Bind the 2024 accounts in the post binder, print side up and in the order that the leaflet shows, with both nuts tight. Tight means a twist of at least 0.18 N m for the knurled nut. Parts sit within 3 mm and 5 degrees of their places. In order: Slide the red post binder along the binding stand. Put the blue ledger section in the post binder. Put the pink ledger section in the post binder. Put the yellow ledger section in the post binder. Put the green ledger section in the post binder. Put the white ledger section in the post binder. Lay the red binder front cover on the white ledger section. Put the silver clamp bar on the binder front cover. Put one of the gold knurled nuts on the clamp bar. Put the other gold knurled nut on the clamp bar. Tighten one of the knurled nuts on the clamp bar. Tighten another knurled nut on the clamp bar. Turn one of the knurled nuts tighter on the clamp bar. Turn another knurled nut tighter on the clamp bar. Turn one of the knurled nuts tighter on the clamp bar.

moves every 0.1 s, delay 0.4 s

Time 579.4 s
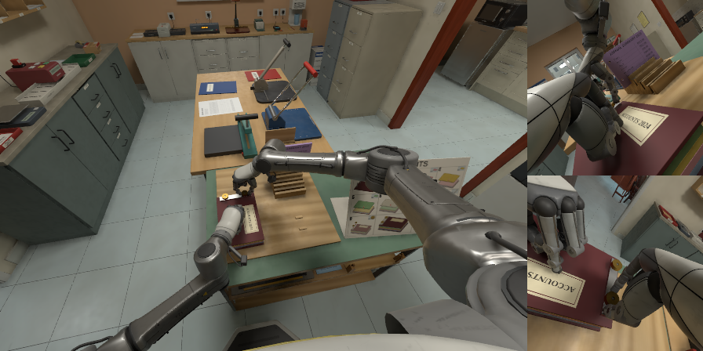C548 R483665377499600500400499500011t516532634i517571636m507548568r489547560e580590336 L482668351515582556480557421000t522452587i518448635m507453580r489457571e409642240 E490548

Rm500500506r500497507
Rm499500507r500498507
Ri499502500m499500506
Ri499501500m500499505r500500503
Ri500498501m500500502
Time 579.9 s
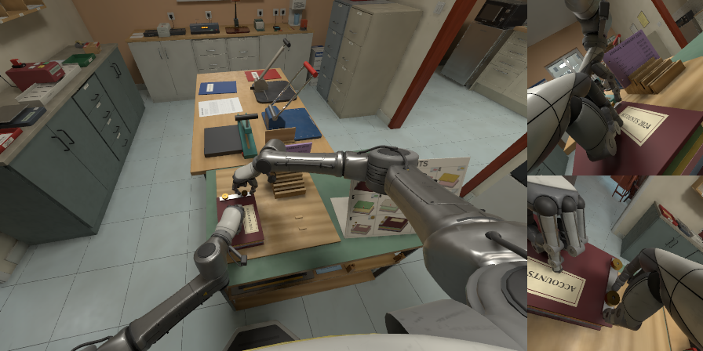C548 R483665377500600500400500500020t515526634i517577635m507547572r489545565e580590336 L482668351515582555480557421000t522452587i518448635m507453580r489457571e409642240 E490548

Rm500500501
Ri500497500
Ri500497500m500500501
R500500499500499500500i500497500
R500499499500492500500
R500500499501484500500
R500500499500481500500i500498500
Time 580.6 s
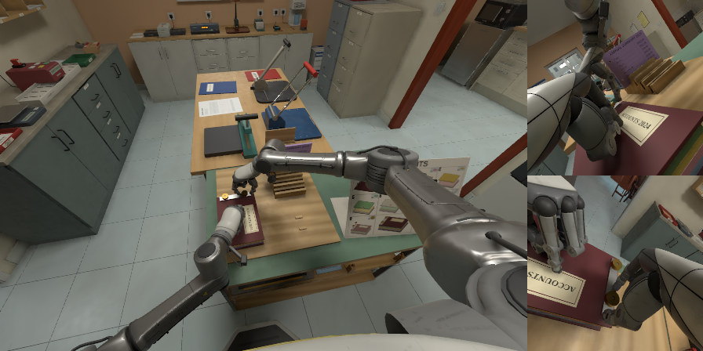C548 R483665377500600500400500500021t514525634i516578636m507547579r489544571e580590336 L482668351515582556480557421000t522452587i518448635m507453580r489457571e409642240 E490548

R500500499500480499500i500499500
R500500499500480499500
R500500499500482499500
R501500498500488499500
hold
